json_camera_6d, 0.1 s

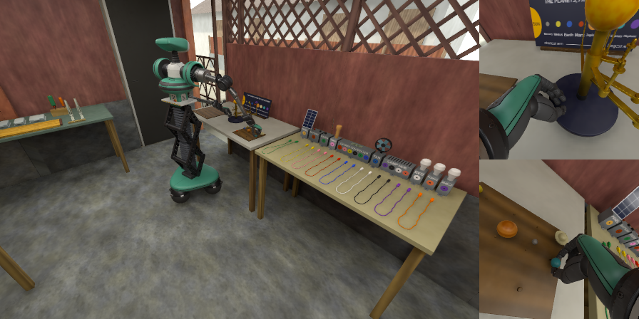R 148 -217 1937, 0 85 53, 87 -26 43, 8, tips 15 31 125, 15 64 126, 7 44 68, -10 41 60, -22 41 54. L -101 -469 2317, 50 82 27, -38 49 -79, 6, tips 15 -36 124, 24 -57 125, 6 -57 125, -10 -41 66, -22 -39 60. Base. Camera 1659, -1 -85 -53
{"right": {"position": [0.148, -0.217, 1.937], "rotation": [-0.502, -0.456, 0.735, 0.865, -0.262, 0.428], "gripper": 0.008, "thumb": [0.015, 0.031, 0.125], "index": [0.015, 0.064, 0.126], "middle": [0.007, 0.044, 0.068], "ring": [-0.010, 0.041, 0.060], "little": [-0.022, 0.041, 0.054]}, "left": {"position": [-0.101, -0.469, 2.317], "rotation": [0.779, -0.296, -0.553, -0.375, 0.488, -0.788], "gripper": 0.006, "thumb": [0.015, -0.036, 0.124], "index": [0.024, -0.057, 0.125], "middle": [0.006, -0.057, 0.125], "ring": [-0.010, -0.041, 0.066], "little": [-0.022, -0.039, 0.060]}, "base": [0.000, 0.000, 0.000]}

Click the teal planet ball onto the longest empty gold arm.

{"right": {"position": [0.150, -0.218, 1.939], "rotation": [-0.502, -0.456, 0.735, 0.865, -0.262, 0.429], "gripper": 0.000, "thumb": [0.015, 0.037, 0.124], "index": [0.016, 0.057, 0.125], "middle": [0.007, 0.044, 0.068], "ring": [-0.010, 0.042, 0.060], "little": [-0.021, 0.041, 0.054]}, "left": {"position": [-0.103, -0.459, 2.326], "rotation": [0.787, -0.292, -0.543, -0.371, 0.478, -0.796], "gripper": 0.015, "thumb": [0.015, -0.036, 0.125], "index": [0.024, -0.057, 0.126], "middle": [0.006, -0.074, 0.132], "ring": [-0.010, -0.041, 0.066], "little": [-0.021, -0.039, 0.060]}, "base": [0.000, 0.000, 0.000]}
